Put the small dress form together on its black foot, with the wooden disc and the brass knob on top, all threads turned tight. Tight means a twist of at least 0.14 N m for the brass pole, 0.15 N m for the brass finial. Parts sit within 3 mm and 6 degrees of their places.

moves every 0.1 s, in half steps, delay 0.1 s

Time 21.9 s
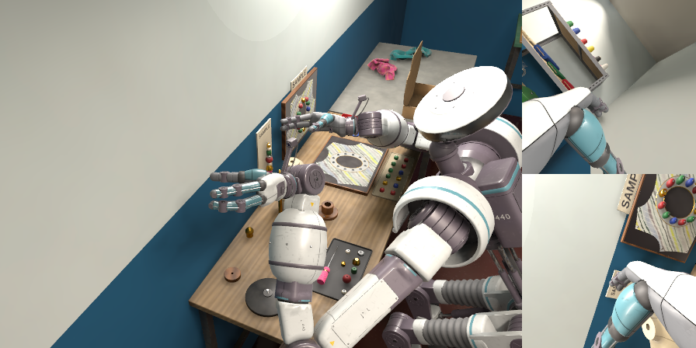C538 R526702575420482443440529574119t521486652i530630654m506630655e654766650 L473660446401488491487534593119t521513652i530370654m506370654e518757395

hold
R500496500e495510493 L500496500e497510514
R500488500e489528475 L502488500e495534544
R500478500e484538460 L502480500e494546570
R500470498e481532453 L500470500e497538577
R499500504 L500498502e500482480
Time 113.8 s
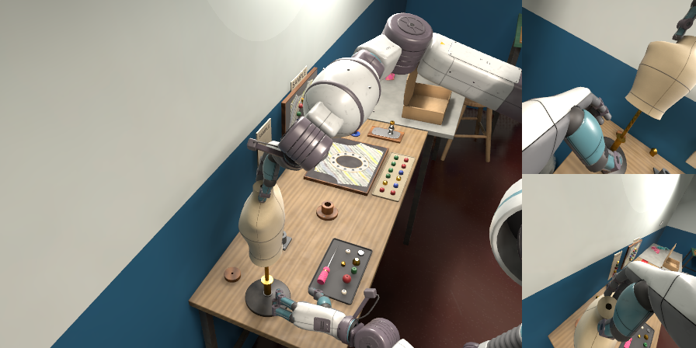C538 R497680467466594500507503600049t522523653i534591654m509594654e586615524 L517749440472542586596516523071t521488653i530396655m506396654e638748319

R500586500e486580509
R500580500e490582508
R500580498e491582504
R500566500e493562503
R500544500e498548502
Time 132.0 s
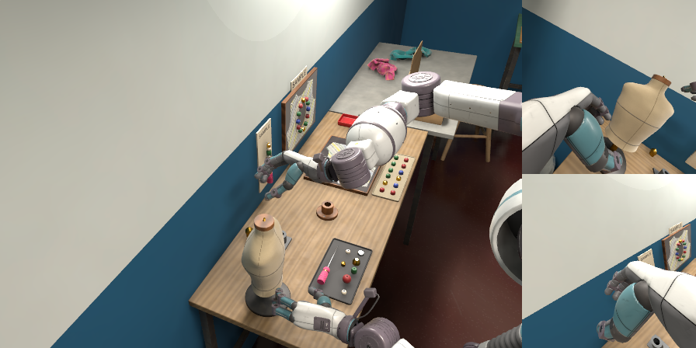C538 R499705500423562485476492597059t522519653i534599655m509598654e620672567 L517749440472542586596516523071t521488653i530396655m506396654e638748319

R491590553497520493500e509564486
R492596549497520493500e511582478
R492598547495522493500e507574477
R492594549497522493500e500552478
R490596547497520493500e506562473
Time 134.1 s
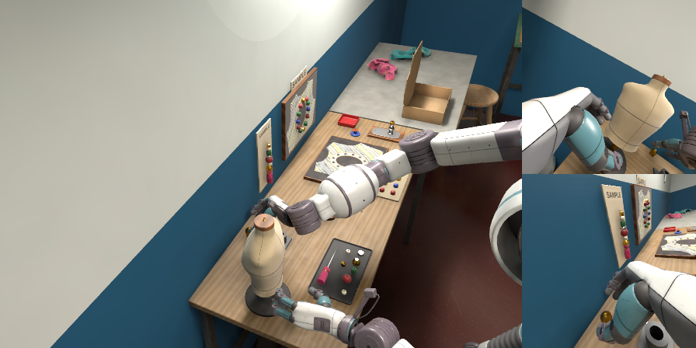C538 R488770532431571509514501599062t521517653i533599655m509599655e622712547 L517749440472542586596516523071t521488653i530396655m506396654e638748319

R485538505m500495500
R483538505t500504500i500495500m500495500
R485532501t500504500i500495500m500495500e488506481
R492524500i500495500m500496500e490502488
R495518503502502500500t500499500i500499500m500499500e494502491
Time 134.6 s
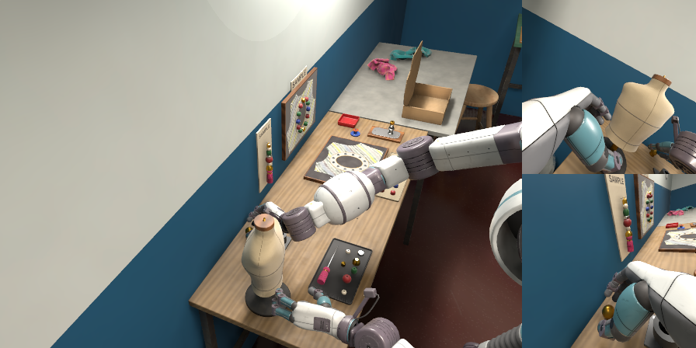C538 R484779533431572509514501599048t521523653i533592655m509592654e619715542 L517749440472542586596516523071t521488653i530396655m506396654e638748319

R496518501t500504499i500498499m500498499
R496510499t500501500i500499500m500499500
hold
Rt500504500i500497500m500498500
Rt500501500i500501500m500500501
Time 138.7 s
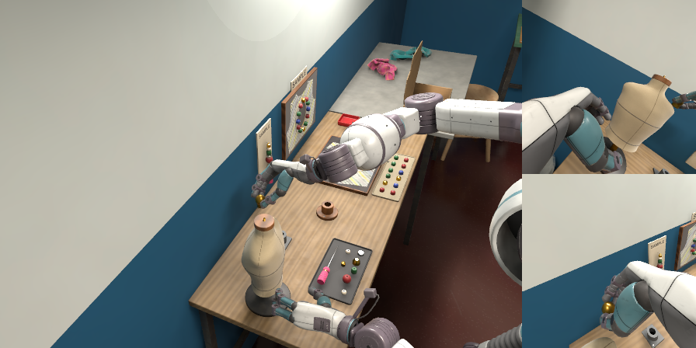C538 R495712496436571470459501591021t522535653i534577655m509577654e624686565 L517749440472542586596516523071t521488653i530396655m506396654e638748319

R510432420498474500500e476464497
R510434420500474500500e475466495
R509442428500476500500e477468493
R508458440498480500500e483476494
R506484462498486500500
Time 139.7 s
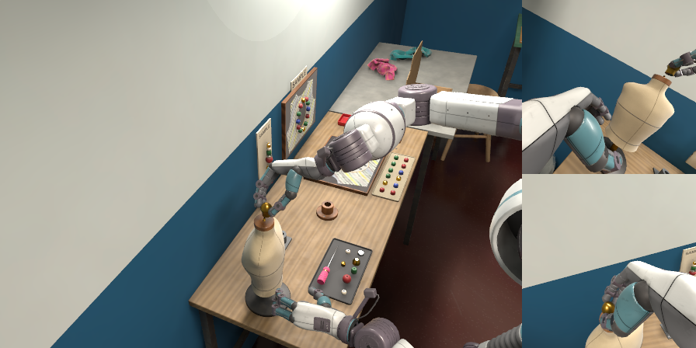C538 R499696469448570452434502575021t522535653i534577655m509577654e617678562 L517749440472542586596516523071t521488653i530396655m506396654e638748319

R500500500
hold
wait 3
R493498496
R487498495
R489498496
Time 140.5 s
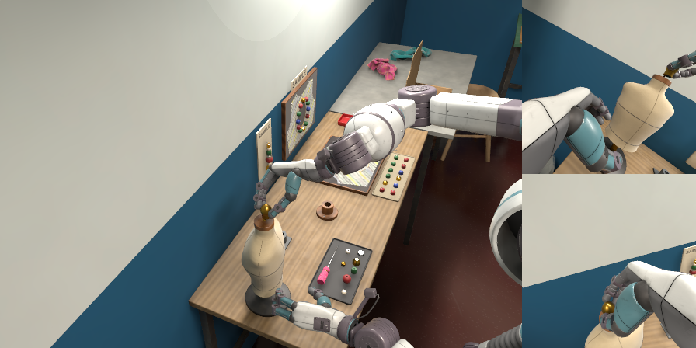C538 R499697469448570452434502575021t522535653i534577655m509577654e616679562 L517749440472542586596516523071t521488653i530396655m506396654e638748319

hold
R500500500
hold
hold
hold
hold
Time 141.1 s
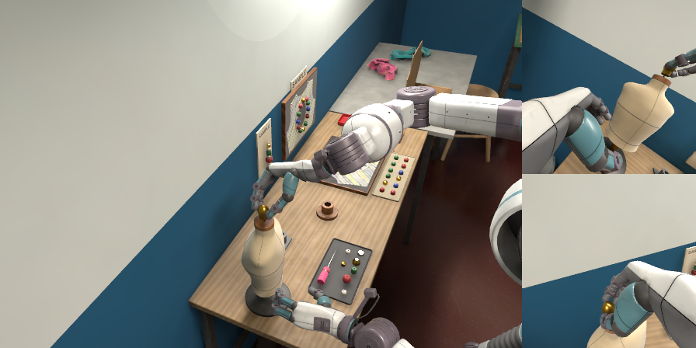C538 R497697468448570452434502575021t522535653i534577655m509577654e615679561 L517749440472542586596516523071t521488653i530396655m506396654e638748319

R502500500
hold
R502504500
R500508500e502500502
R500512500e502502502
R500510500e504504501
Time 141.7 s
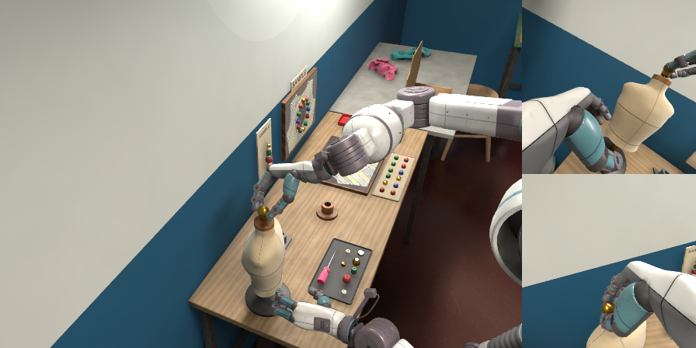C538 R497698468448570452434502575021t522535653i534577655m509577654e616679561 L517749440472542586596516523071t521488653i530396655m506396654e638748319

R500506500e502504500
Re502502500
hold
hold
hold
hold
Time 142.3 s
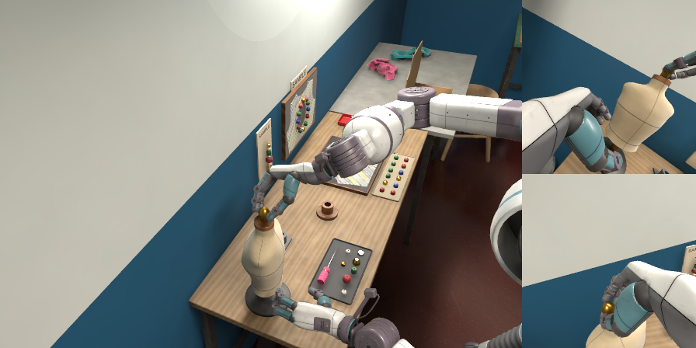C538 R498699468447570452434502575021t522535653i534577654m509577654e616680561 L517749440472542586596516523071t521488653i530396655m506396654e638747319

R498502500t501511497i499494498m500495498 L492518500502500500500t500502500i500498500m500498500
R498500500t500504499i500498499m500498499 L482538498t500505500i500495500m500495500
R498500500505496497500t500499500i500501500m500501500 L470566498504500499500t500506500i500495500m500495500
R498498500509492494500 L462584498506500499500
R496498497517488489500i500501500m500501500 L456592505506500499500
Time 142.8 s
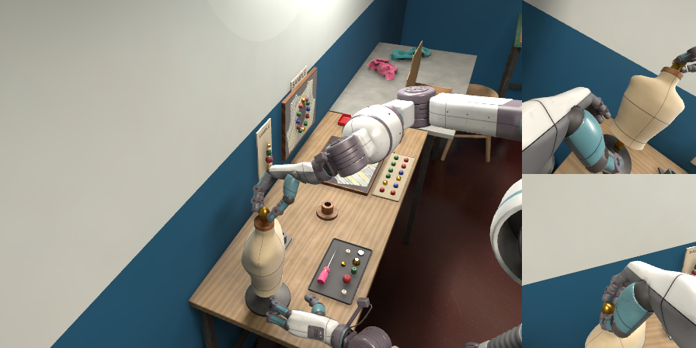C538 R498699468449572452432501574024t522533653i534578654m509578654e616679561 L513759440472540587596515524080t521492653i530392655m506392654e638749321

R495496497521484486500t500499500i500501500m500501500e478444500 L456582516504500499500
R495496497526480483500t500497500i500503500m500503500 L463560533
R494496499528478481500t500493500i499509500m500510500 L472538547
R496496497528478481500t500491500i500510500m500511500 L478520557e475526554
R496496497528480481500t500495500i500507500 L480510559e475524552
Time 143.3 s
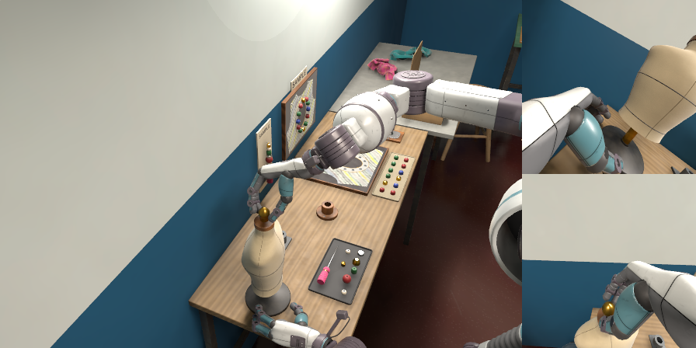C538 R497699468467587463421496561036t522528653i534585654m509585654e610666560 L503775447473537589596514524082t521493653i530391655m506391654e632756332

R497496495526480483500t500499500m500503500 L483506554500500500500e478520549
R497498495526480483500 L485508544e484516540
R495496497528480481500 L493510525e491510525
R495496493528480481500 L498512510e500506512
R495498493526480483500 L500516498e505502505
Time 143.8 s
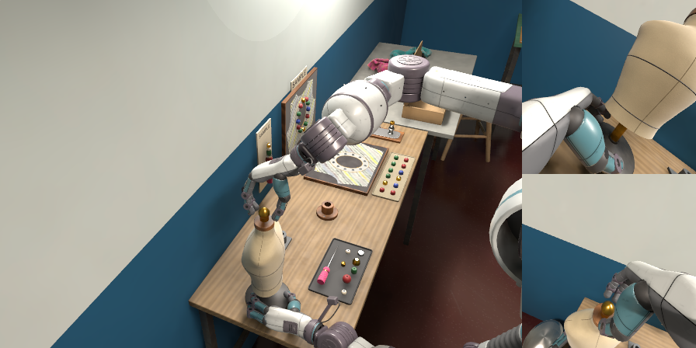C538 R497698468488597481410497544044t522526653i534589655m509590654e603652555 L499778458472537589596514524082t521493653i530391655m506391654e627760343

R497496493524482484500 L500514498e503502505
R498498498521486488500 Le504500503
R498502500514488491500t500502500i500499500m500499500 L500512500
R496500501507484495500 Lm498500500
R496500501502474498500t500507499i499497499m500497499 Lt497500500m497500500
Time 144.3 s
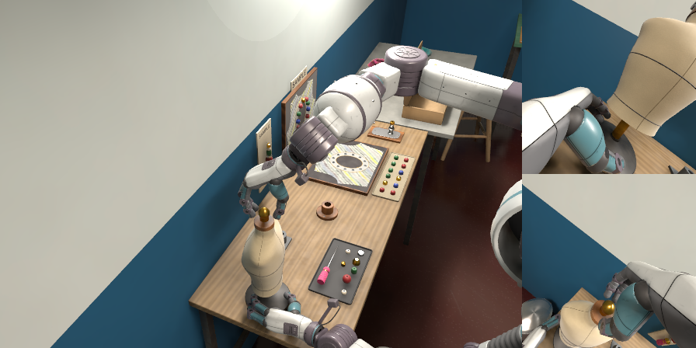C538 R497698467500600498405501531042t522527653i534589654m509590654e597643548 L499779458472537589596515524082t523493653i530391655m508391654e627761344

R498500502500458500500t500502500i500498500m500498500
R500500502498444502500t500503500i500498500e528510532 Lt496500501
R500500502498432502500t500498501i500501501
R498500502498424500500t500501500i499500500e527502528 Lt495501500m496500500
R498500500498422500500t500499500i500501500 Lt495503500i500499500
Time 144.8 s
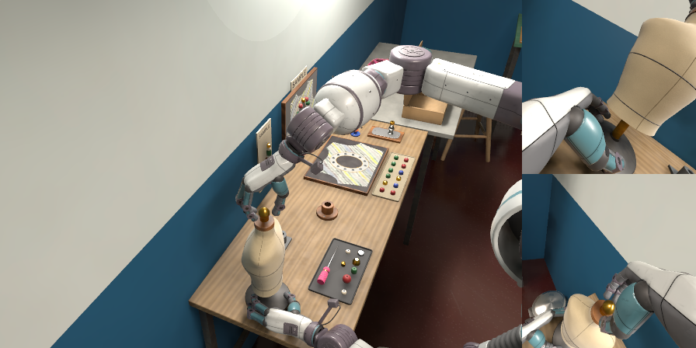C538 R497698467500600500401500484037t522530653i534587655m509587654e602645554 L499779458473537589596515523081t523492654i530391655m507391654e627760344

R496500501496424499500i500499500m500499500e510518510 Lt497499500i500501500m498501500
R498502500496426499500 Lt499495500i500504500m500502500
R496500501496426499500 Lt499492500i500506500m500503500
R496500499498426500500e480532478
R498500500498422500500 Lt498494499i500502500
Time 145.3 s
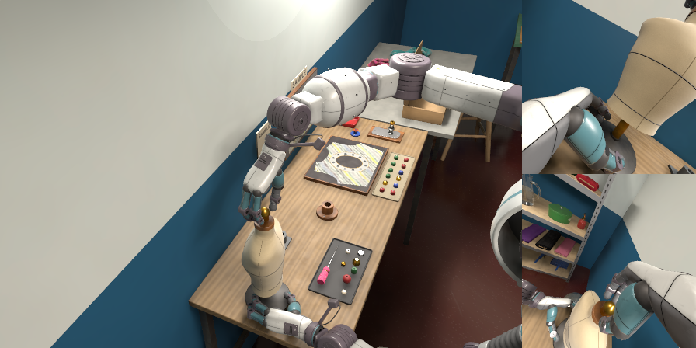C538 R497698467500600499434499425037t522529653i533587655m509587654e603650555 L499779458473537589596515523078t524491654i530396655m508390654e627760344

R498498500498418498500e457528450 Lt497496499i500499500m498503500
R498502500498420498500t500503500i500496500m500497500 Lt497499499i500497500m498502500
R496500499498428498500t500504500i500495500m500496500 Lt497501500m498501500
R498500498500442498500t500504500i500495500m500496500e460502447 Lt497502500i500497500
R498500498500458498500t500504500i500495500m500496500
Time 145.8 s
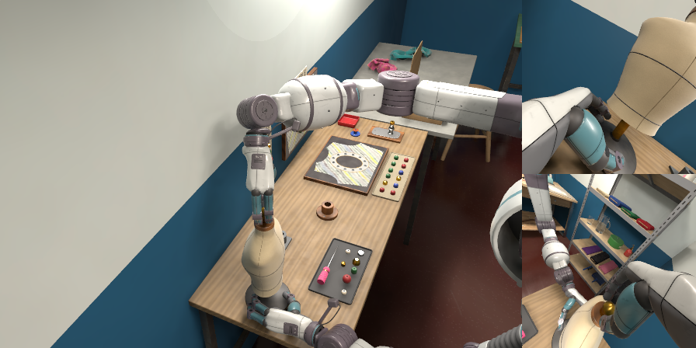C538 R497698467500600498496498400030t522532653i533582655m509583654e593658543 L499779458472537589596515524077t525489653i530394655m508391654e628761345

R498500500502476498500i500495500m500496500 Lt497502500
Rt500499500i500495500m500496500 Li500499500
Ri500495500m500496500
Ri500499500m500495500 Lt497503500
R500500502500500500500t500501500i500499500m501500500
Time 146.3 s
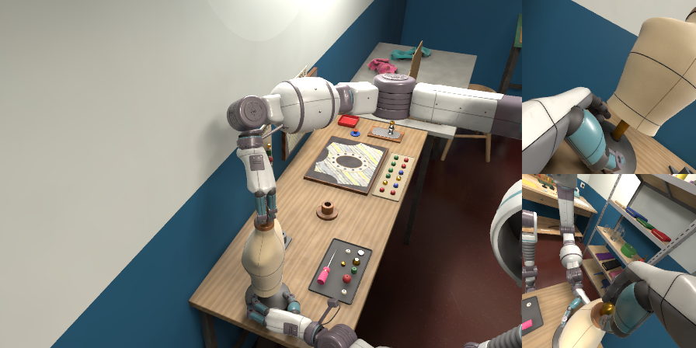C538 R497698467500600499511499401025t522532653i534576655m509578654e589657537 L499779458472537589596515524078t524490654i530392655m508391654e627761344

Rt500508499i500496499m500499499 Li500499500
R498502502500502500500t501513497i499494498m500497498
R498502502500512500500i499494498m499495498
R498500502500526500500t501512498i499493498m499494498
R497500504500544500500e528494541
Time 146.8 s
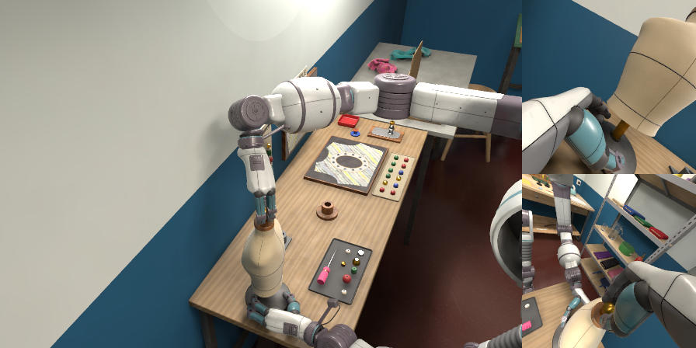C538 R497698467500600499505499400022t522535653i534576655m509578654e589657538 L499779458472537589596515524078t524490654i530391655m508391654e627761344

R498502502500558500500t501512497i499492498m500494498
R498502502500574500500t501513497m500493498
R498504502500584500500t501515496i498490497e549452561
R499504504500582502500t501516496m500492497
R499504504500576502500e536432536 Lm498500501
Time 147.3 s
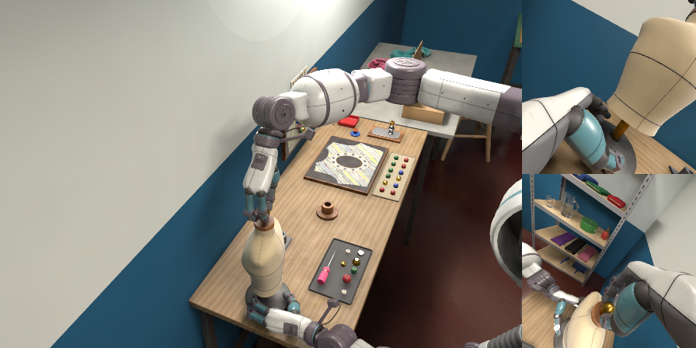C538 R496698467501600499447500415021t522535653i534575655m509577654e599652551 L499779458472537589596515524078t524490654i530391655m508391654e627761344

R499504504500574502500
R499504504500572500500e514460511
R499504504500572500500e503512505
R497504504500576500500e493528494
R497504504502580500500
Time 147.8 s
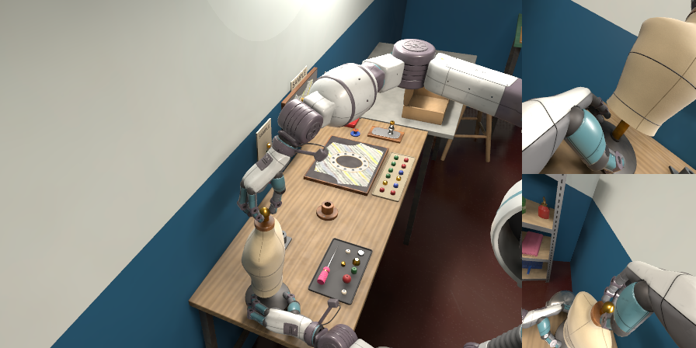C538 R497698467501600498406500466020t522535653i534575655m509577654e604641556 L499779458472536589596515524079t524491654i530391655m508391655e628761345

R499504504504586501500
R499502504504590501500
R499502504502592500500e452480445
R499502504502592498500
R499502504504590499500
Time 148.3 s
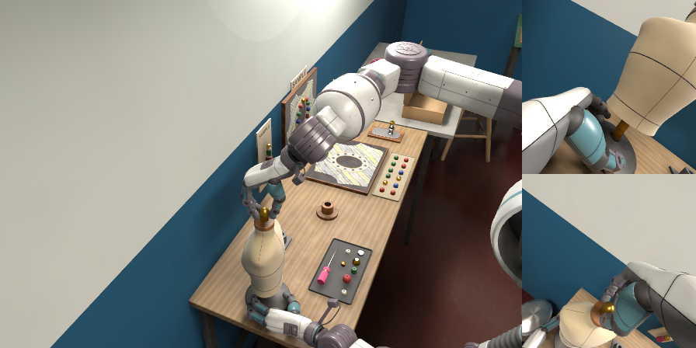C538 R496698467500600497409501542020t522535653i534575655m509577654e596640548 L499779458472537589596515524079t524491654i530391655m508391655e628761345

R500500502504590499500e445494419
R500500502504590499500e448476414
R500500502504590499500e451470412
R500500502502590498500e456484415
R500498502502590498500e460496418
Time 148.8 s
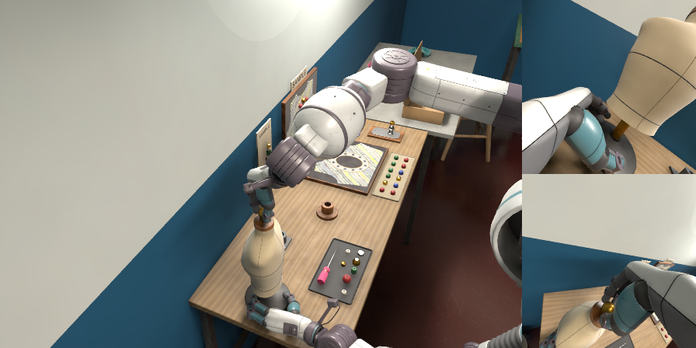C538 R496698467499600498470502595020t522535653i534575655m509576654e583636528 L499779458472537589596515524079t524491654i530391655m508391655e628761345

R500498502502590498500e466474417
R502500502502590498500e473448415
R502498502502580498500e481444423
R500498502500568498500t501514496i498492497m500495498e487460436
R500498502500552498500t500506499i499497499m500498499e489476453
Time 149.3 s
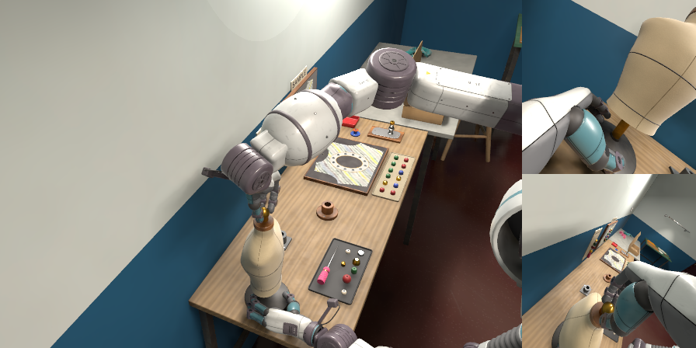C538 R496699467500600499546501589021t522535653i534575655m509576654e575628507 L499779458472536589596515524079t524491654i530391655m508391655e628761345

R502498502500536500500t500499500i500501500m500500499e492486470
R500498502500510500500m500501500
R500498502500486500500i500501500e502502509
R500504502500464498500t500501500i500501500m500501500e505514527
R498504502498446500500t500499500i500502500m500503500
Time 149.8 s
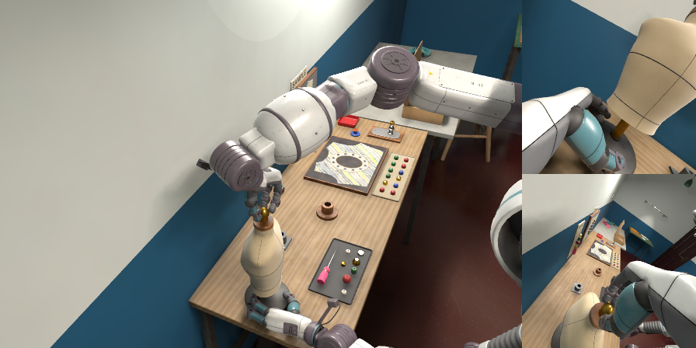C538 R496698467500600499558501582025t523532654i534576655m509577654e574625501 L499779458472537589596515524080t524491654i530391655m507390655e628761345

R498504502498428500500t500495499i500507500m500507500e517506557
R500498502500416502500t499493499i500510499m500508500
R500502500500412502500t499496499e529510577
R500502500500410500500t499500500i499504500
R500506500498408500500t500503500e537526587
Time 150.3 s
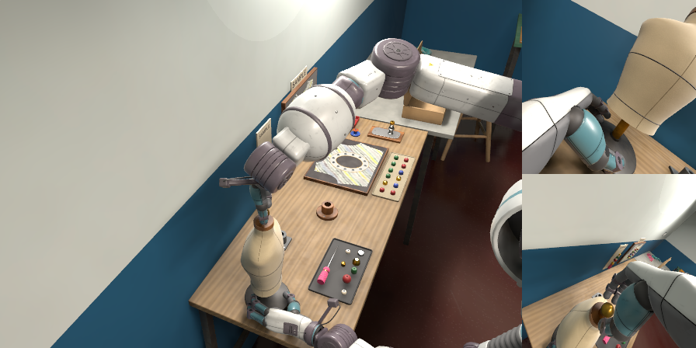C538 R496698467501600499492501600040t522526653i534586654m509586654e579626516 L499779458472537589596515524080t524491654i530391655m508390655e628761345

R498500502498408502500
R500504502498410502500
R500502502498410502500
R500502500498408500500
R498502502496408499500e555512579
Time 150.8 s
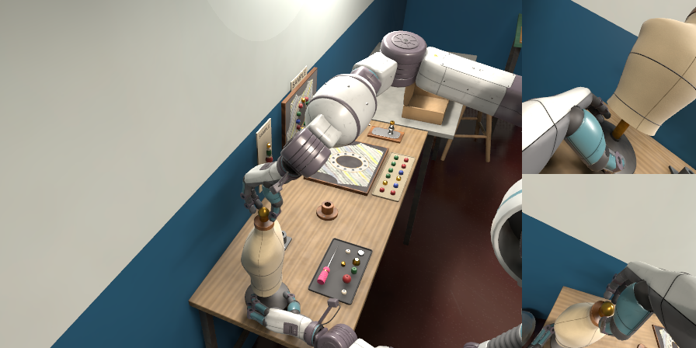C538 R496698467501600500421501561037t522529653i533587655m509586654e590629536 L499779458472537589596515524080t524491654i530391655m508391655e628761345

R498502502496408501500
R500502502496410501500e550524563
R500502500496414501500
R498500500496420499500
R498502500496424499500e519534526
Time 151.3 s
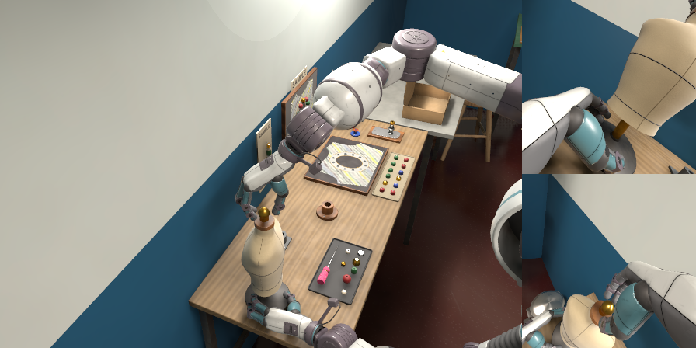C538 R497698467500600500401500486037t522529653i533587655m509586654e602633552 L499779458472537589596515524080t524491654i530391655m507391655e628761345

R496500499496426499500
R496502499496428499500
R496500499496428499500
R498502500496428499500
R498502500496426499500
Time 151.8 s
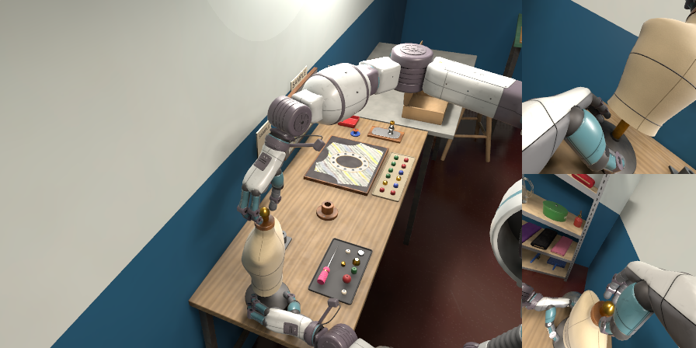C538 R496698467500600499431500428037t522529653i533587655m509586654e603644555 L499779458472537589596515524080t524492654i530391655m508391655e628761345

R496500499498420500500
R496500497498418500500t500501500i500497500m500498500
R496500497498424498500t500504500i500495500m500496500
R498502498500436498500i500495500m500496500
R498500500500454498500t499503500i500495500m500496500
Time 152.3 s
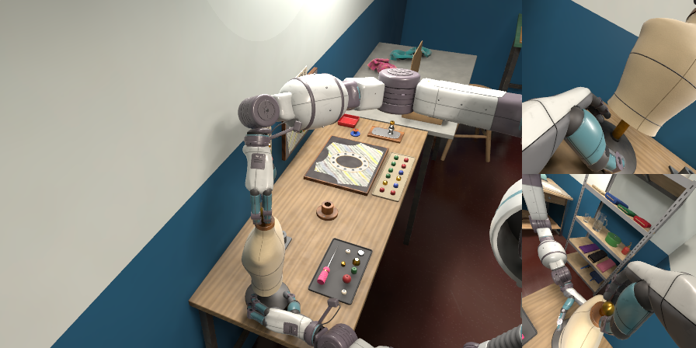C538 R496698467500600498492498400032t522531653i533583655m509583654e594657545 L499779458472537589596515524080t524492654i530391655m508391655e628761345

R498500500500470498500t499503500i500495500m500496500e476492467
R498500502500486498500t500503500i500495500m500496500
Rt500503501i500494500m500496501
Rt500499500i500499499m500496500
Rt500503499i500497499m500499499
R498504502502502500500t501510497i499495498m500497498
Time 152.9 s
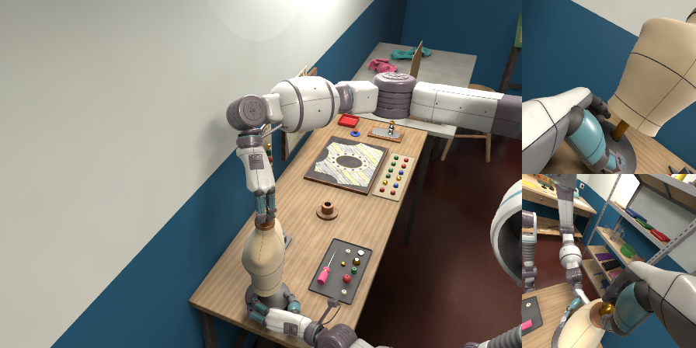C538 R496698467500600498511498401024t521533654i534577655m509578655e589656537 L499779458472537589596515524080t524492654i530391655m508391655e628761345

R498504502500512500500t501514496i499493498m499495497
R500504502500526500500t501511497m499496498
R500504502500546500500t501510498
R498504500500562500500t502511498m500495499e540490553
R498504502500576500500t502513497i499492498m500495498
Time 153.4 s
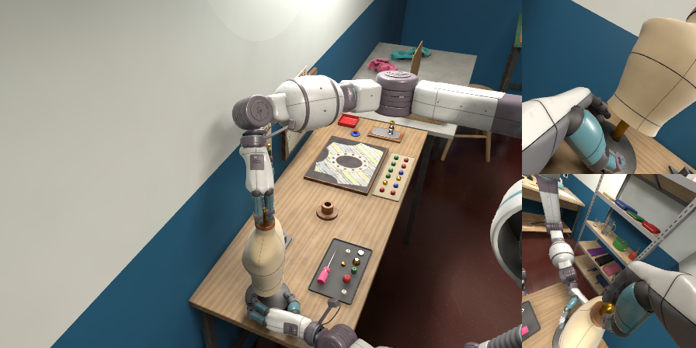C538 R496698467500600499492499400021t521535652i534577654m508577653e592657542 L499779458472536589596515524080t524492654i530391655m508391655e628761345

R500504502500584500500t503515497m500494498e549450561
R500506502500580502500i498491498e543436550
R500506502500574502500
R498506502500570502500
R498508502500570500500e512462511
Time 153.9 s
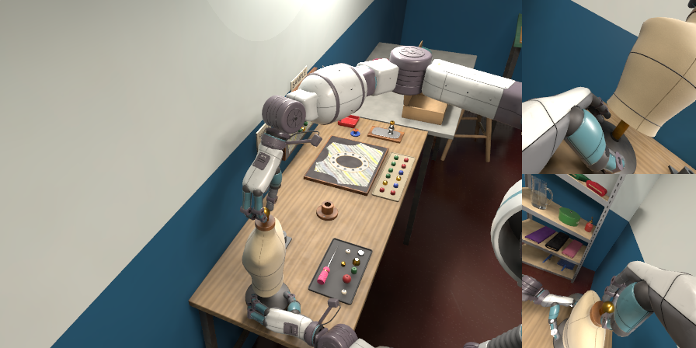C538 R496698467501600499431500428021t521536653i534577655m509577654e603644555 L499779458472537589596515524080t524492654i530391655m507391655e627761345

R498508502500568500500e503502505
R498506502500572500500e495526497
R497506504502578500500
R496506501504582501500
R498506502504588501500
